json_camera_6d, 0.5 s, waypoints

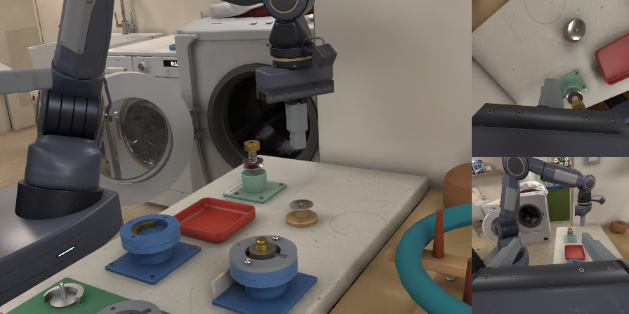R -254 -86 609, 46 -18 87, 89 11 -45, 110. L 99 -26 902, 9 94 32, -94 19 -30, 0. Camera 368, -8 -94 -32
{"right": {"position": [-0.254, -0.086, 0.609], "rotation": [0.012, -0.977, -0.211, 0.887, 0.108, -0.450], "gripper": 0.110}, "left": {"position": [0.099, -0.026, 0.902], "rotation": [0.340, 0.274, -0.900, -0.936, 0.189, -0.296], "gripper": 0.000}}

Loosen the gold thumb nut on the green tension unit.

{"right": {"position": [-0.254, -0.087, 0.609], "rotation": [0.011, -0.978, -0.210, 0.887, 0.107, -0.450], "gripper": 0.110}, "left": {"position": [0.094, -0.041, 0.898], "rotation": [-0.503, 0.317, -0.804, -0.860, -0.093, 0.502], "gripper": 0.040}}
